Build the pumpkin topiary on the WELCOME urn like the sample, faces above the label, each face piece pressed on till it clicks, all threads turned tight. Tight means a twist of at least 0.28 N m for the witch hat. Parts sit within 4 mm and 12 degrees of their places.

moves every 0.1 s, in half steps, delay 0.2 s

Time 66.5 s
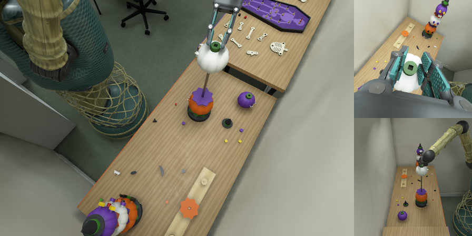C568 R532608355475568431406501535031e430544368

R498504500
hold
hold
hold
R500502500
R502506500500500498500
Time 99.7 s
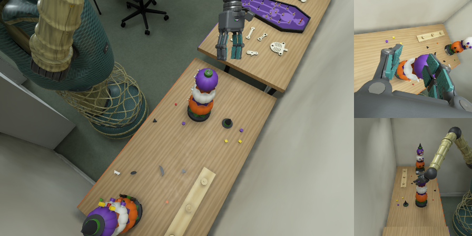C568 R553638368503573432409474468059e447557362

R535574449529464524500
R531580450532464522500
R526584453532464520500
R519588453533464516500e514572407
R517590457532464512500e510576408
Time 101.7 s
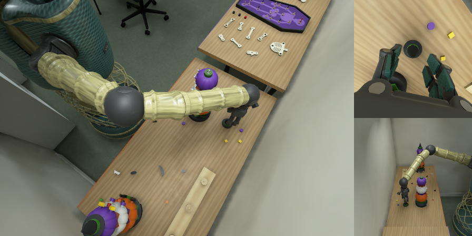C568 R572714336500600500480500402058e463615304

hold
R500498502
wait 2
R500500502
R500502502
R500510502
R498520500
R498536500
R500546500
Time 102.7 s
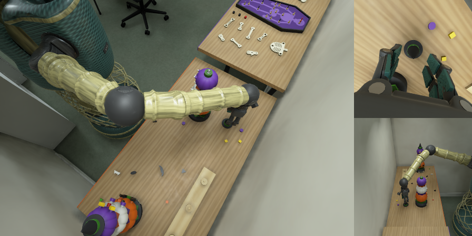C568 R572716336500600500480500402058e463615305

R500552500
R500552500e511532498
R500544502
R498534501
R498520501
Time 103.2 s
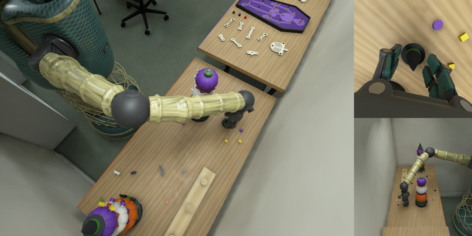C568 R572729336500600500480500402058e466621305

R500510500
R500504500
R500502500
R500500500500500500470
hold
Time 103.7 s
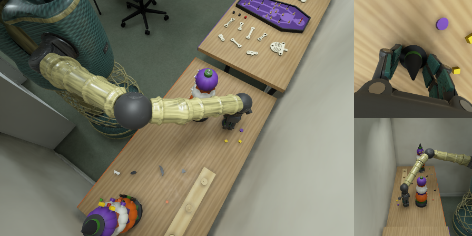C568 R571733336500600500480500402058e467624305

hold
hold
hold
hold
R500498502500500500492
hold
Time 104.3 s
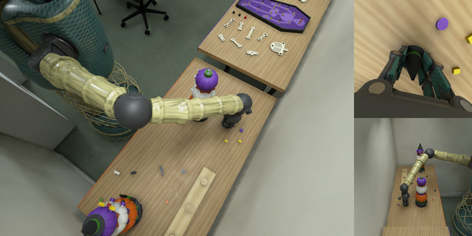C568 R571733336500600500480500402034e467624305

hold
hold
R500486500
R500468500
R500434500
R499402498500498500500e479456493
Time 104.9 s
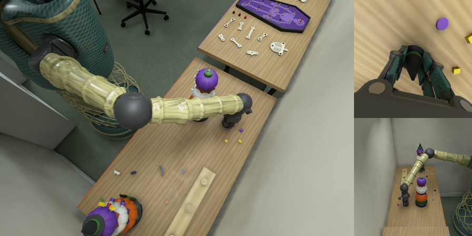C568 R571732336500600500480500402034e466624305

R497380495e475450492
R498374493500498502500e474448496
R498372493500498502500
R494374492
R486372497500498500500
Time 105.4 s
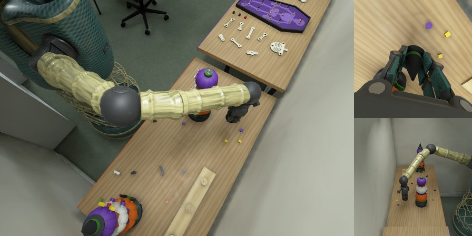C568 R571706335500600500481500402034e461612303

R482374500e468448496
R471378508500498502500e464450495
R464380514500498502500e462448497
R453386524500496502500
R443390532
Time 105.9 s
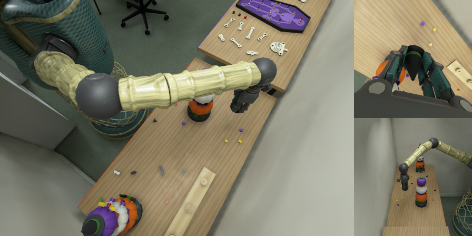C568 R567672334501600500483500401034e452597303

R435396538
R432400543
R427406548500498500500e448454494
R424416552
R424434552
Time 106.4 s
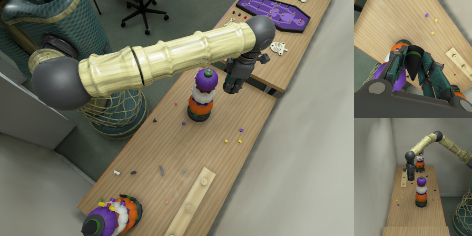C568 R554646341500600500485500401034e438581302

R429456549
R448498535
R473532520
R492540508
R499528504
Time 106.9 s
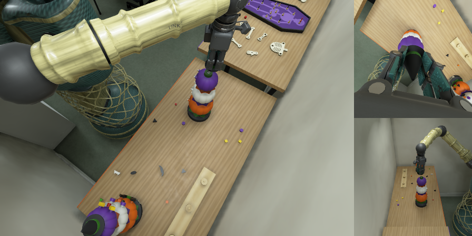C568 R533629355501600499485499401034e426572300

R500512502
hold
hold
hold
hold
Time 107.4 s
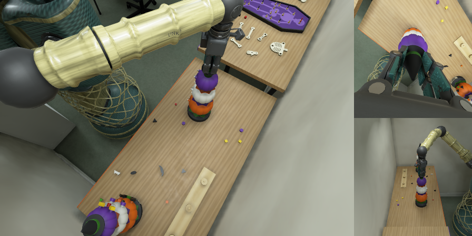C568 R532635356500600500485500401034e426573299

R500502502
R500506502
R500510500
R500510500
R500508500
R500508502
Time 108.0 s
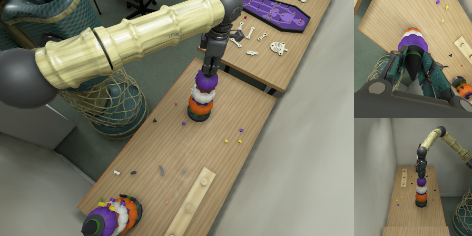C568 R532636356500600500485500401034e426573299

hold
R500500502
hold
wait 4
R500500500500522500509
R500500500500550500500
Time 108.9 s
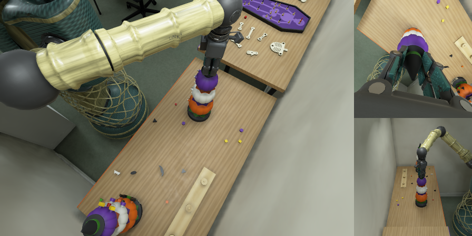C568 R532638356500600500485500401034e426574299

R500502502500578500500
R500500502500598500500
R500500502500608502500e489460538
R500500502498612501500
R500500502498612500500
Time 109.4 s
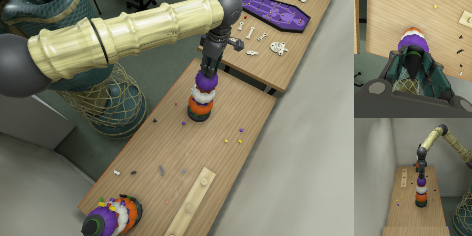C568 R532638356500600500437501422035e424568304

R500500502498610500500
R500500502498610500500e489458555
R500500500500610500500
R500500500500610500500
R500500502498610501500
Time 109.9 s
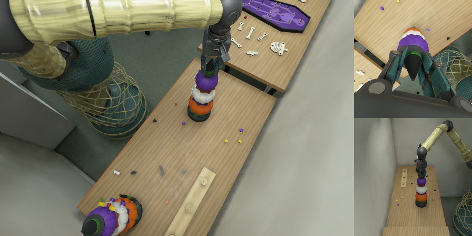C568 R532638356500600500401500515035e420556317

R500500502498610501500
R500500502498610500500
R500498502498610500500e495468581
R500498502498610500500
R500498502500610500500
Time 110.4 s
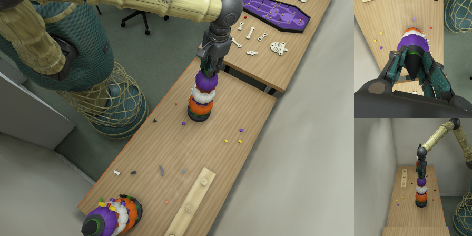C568 R532638355500600500453500588035e418545338

R500498502500610500500
R500498502498610500500
R500498502498610501500
R500498502498610501500
R500500502498610500500
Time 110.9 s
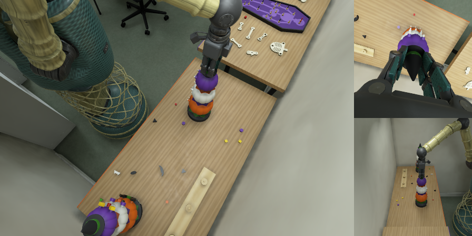C568 R532638355500600500553500585035e419539362

R500500500498610500500e515508592
R500500500500606500500
R500498500500586500500
R500498500498562500500
R500498500498534500500
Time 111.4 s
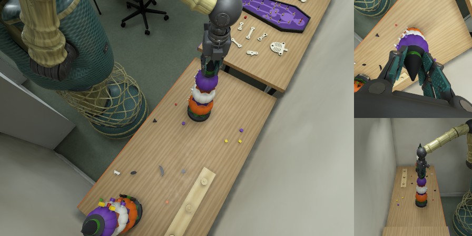C568 R532638355500600500600500499035e423540387

hold
hold
R500498500500500500510
R500498500500500500508
R500500502
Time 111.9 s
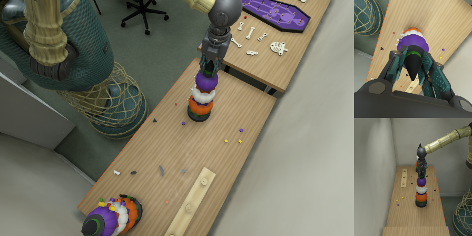C568 R532638355500600499592499460035e424542395

hold
R500500500500496500500
R500500500500478500500
R500500500500458500500
R498500500500432500500
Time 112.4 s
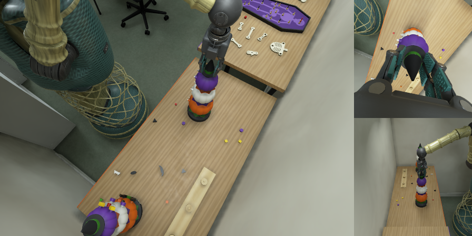C568 R532638355500600499592499461043e424542395

R498498500500410500500
R500498500500400500500
R500500500500398500500
R500500502502398500500
R500500502502400500500
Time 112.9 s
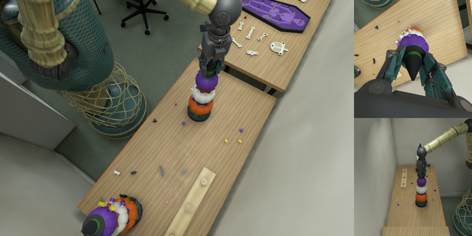C568 R532638355500600499596500527043e421539379

R500500500500398500500e492510404
R500500500500398500500
R500500500500400500500
R500500500500400500500
R500500502502400500500
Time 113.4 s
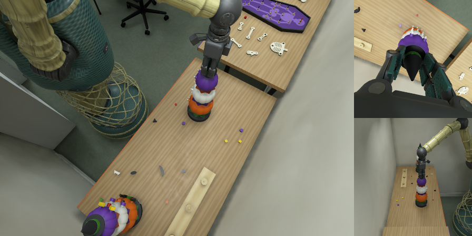C568 R532638355500600499533501594043e418540354

R500500500502400500500
R500500500500400500500
R500500502500398500500e507536421
R500500502500398500500
R500500500500400500500
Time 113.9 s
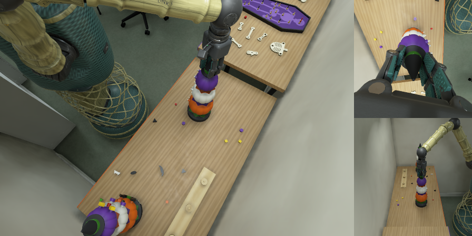C568 R532638355500600500451500587043e419547333

R500500500500400500500
R500500502502398500500e513546437
R500500500502398500500
R500500498500402500500
R500500502500420500500
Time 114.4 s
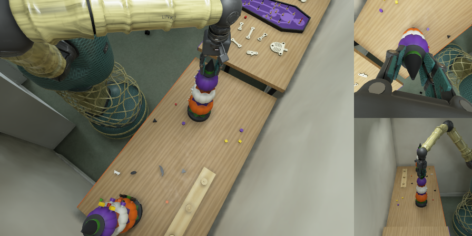C568 R532638356500600500400500500043e421558315

R499500504500442500490e510526474
R500500502500470500500
R500500500500490500500
hold
R500500500500504500500
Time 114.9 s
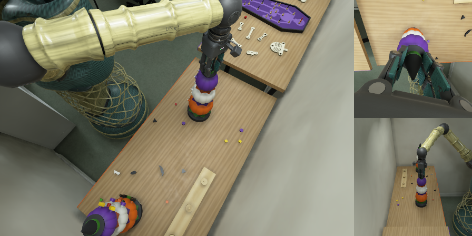C568 R532638356500600500420500441035e423565306

R500500500500522500500
R500502500500546500500
R500502500500574500500
R500502500500594502500e490464543
R500502500498602501500
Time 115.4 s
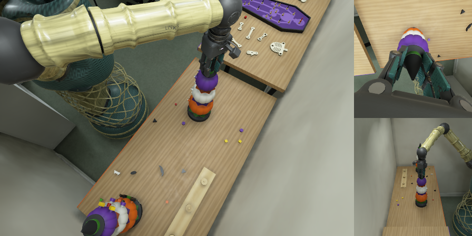C568 R532638356500600500414500449035e423563308

R500502502498604500500
R500500502498606500500e488458559
R500500500500604500500
R500500500500604502500
R500500502498604501500
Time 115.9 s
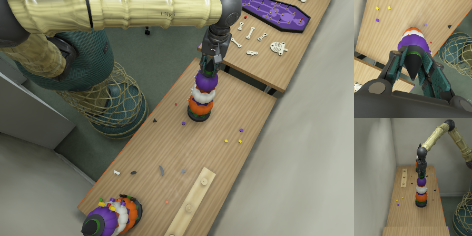C568 R532638356500600500410500544035e420553321

R500500502498604500500
R500500502498604500500
R500500502498604500500e499474582
R500500502498604501500
R500500502500602500500
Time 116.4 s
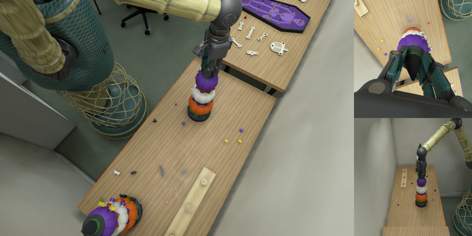C568 R532638355500600500476500597035e418543342

R500500502500604500500
R500500502498604501500
R500500502498604501500
R500500502498602500500
R500500502498602500500
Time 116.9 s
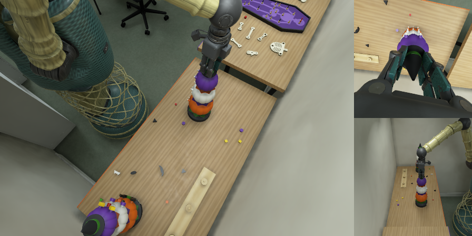C568 R532638355500600500567499574035e419539366

R500500502500604500500e516512586
R500500502500600500500
R500500500500582502500
R500500500498558501500
R500500500498532500500
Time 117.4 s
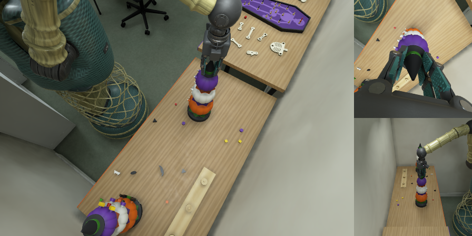C568 R532638355501600500598499478035e423541390

hold
hold
hold
hold
hold
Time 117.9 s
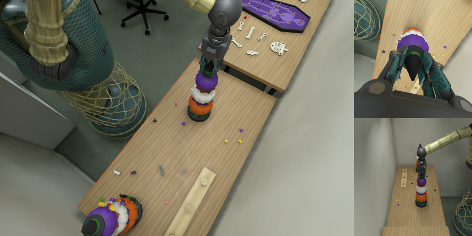C568 R532638355500600499588499452035e425543397

hold
hold
R500500500500500500508
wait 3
R500500500500488500500
R500500500500468500500
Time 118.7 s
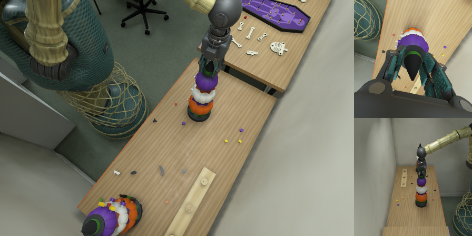C568 R532638355500600500588499452043e425543397

R500500500500444500500
R498500500500418500500
R498498500500404500500
R500498500500398500500
R500498500500398500500e486492404
